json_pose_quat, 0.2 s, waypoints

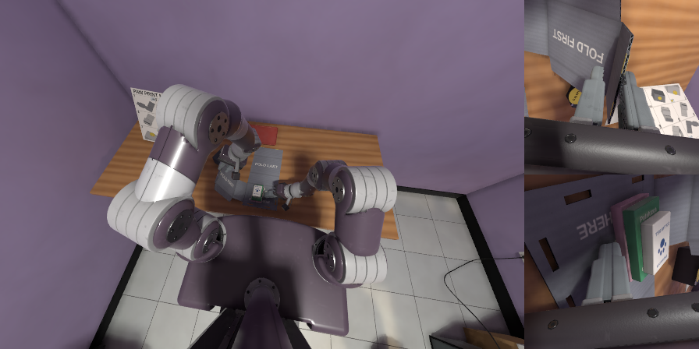R 349 32 736, 1 77 -63, 0 63 77, 0. L 349 218 975, 0 52 -85, 1 85 52, 20. Base. Camera 6 10 1595, 47 7 -88, 15 -99 0
{"right": {"position": [0.349, 0.032, 0.736], "rotation": [0.004, -0.001, 0.904, 0.428], "gripper": 0.000}, "left": {"position": [0.349, 0.218, 0.975], "rotation": [0.003, -0.005, -0.962, -0.272], "gripper": 0.020}, "base": [0.000, 0.000, 0.000]}

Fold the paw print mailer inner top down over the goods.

{"right": {"position": [0.347, 0.032, 0.732], "rotation": [0.001, 0.001, 0.906, 0.422]}, "left": {"position": [0.349, 0.205, 0.996], "rotation": [0.004, -0.004, -0.962, -0.272]}}
